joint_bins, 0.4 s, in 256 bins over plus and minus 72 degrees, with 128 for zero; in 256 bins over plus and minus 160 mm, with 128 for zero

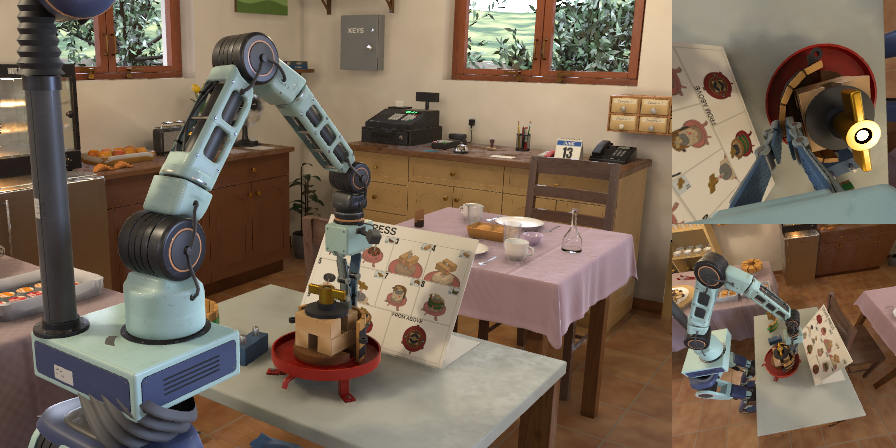R joints -3 30 -10 109 7 42 79, 494 -48 143, 0 -1 -100, -100 1 0, 9. Torso joints 328. Base. Camera -727 -914 674, 78 58 -23, 60 -80 1

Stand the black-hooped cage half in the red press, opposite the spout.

128 128 128 128 128 128 128 35 128 128 128 128
